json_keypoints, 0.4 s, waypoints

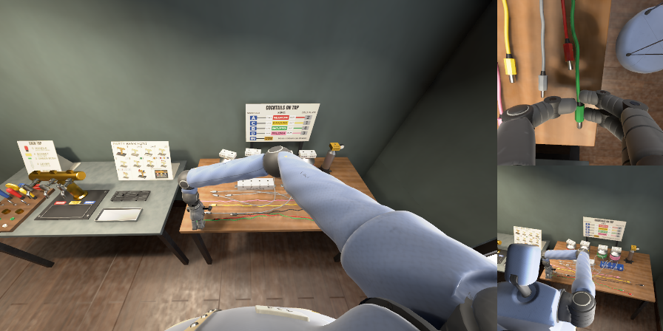R 639 238 34, 0 0 -100, -100 7 0, 5, tips 0 -16 158, 15 6 161, -15 16 161. Base. Camera 140 -7 970, 71 -5 -70, -8 -100 0
{"arm": {"points": [638.6, 238.2, 153.6, 651.5, 236.9, 33.6, 626.6, 238.6, 33.5], "thumb": [0.0, -16.4, 158.1], "index": [15.2, 6.4, 160.7], "middle": [-15.2, 15.5, 160.7]}, "base": [0.0, 0.0, 0.000]}

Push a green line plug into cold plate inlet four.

{"arm": {"points": [649.7, 196.5, 215.3, 666.5, 195.5, 96.0, 646.7, 193.0, 94.9], "thumb": [0.0, -0.2, 149.0], "index": [15.2, -8.3, 151.6], "middle": [-15.2, 0.6, 153.2]}, "base": [0.0, 0.1, 0.000]}
